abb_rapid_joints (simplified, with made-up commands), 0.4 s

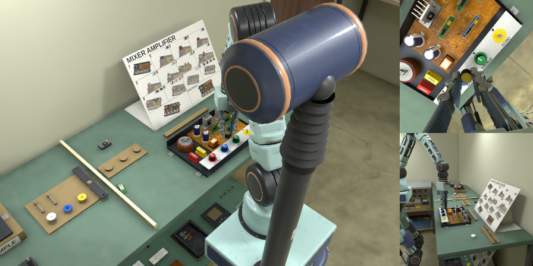R joints 22 25 -15 118 10 38 -7, 374 -241 948, 0 0 -100, -59 -80 0, 21. Torso joints 397. Base. Camera -273 573 1904, 51 -53 -68, -72 -70 1
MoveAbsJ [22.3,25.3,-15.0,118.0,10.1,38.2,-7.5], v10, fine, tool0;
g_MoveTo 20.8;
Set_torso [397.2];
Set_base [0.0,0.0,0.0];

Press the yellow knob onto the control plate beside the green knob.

MoveAbsJ [27.5,32.5,-21.2,108.0,16.0,42.5,-0.5], v300, fine, tool0;
g_MoveTo 0.0;
Set_base [0.0,-0.2,0.0];
